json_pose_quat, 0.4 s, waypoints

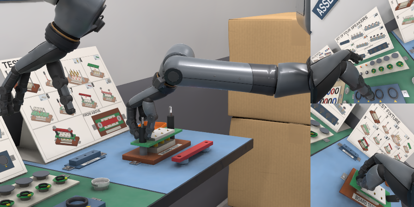R 494 -386 72, 0 0 -100, 94 -34 0, 11, tips 17 31 124, 25 59 124, 6 57 124, -14 43 56. L 605 -30 217, 0 0 -100, -100 1 0, 96, tips 17 13 122, 29 -106 123, 6 -107 125, -18 -107 121. Camera 181 862 419, 21 -96 -20, -98 -21 -3
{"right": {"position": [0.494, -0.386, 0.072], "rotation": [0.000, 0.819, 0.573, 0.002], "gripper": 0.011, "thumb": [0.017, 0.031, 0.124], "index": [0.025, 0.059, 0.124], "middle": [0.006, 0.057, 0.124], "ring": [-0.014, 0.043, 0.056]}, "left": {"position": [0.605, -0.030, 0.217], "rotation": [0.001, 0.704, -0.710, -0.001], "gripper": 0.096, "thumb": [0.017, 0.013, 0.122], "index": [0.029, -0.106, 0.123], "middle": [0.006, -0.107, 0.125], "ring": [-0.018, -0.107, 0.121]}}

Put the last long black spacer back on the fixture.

{"right": {"position": [0.494, -0.387, 0.071], "rotation": [0.002, 0.819, 0.573, 0.004], "gripper": 0.014, "thumb": [0.017, 0.028, 0.123], "index": [0.025, 0.060, 0.124], "middle": [0.006, 0.060, 0.124], "ring": [-0.013, 0.041, 0.058]}, "left": {"rotation": [0.000, 0.707, -0.707, 0.000]}}
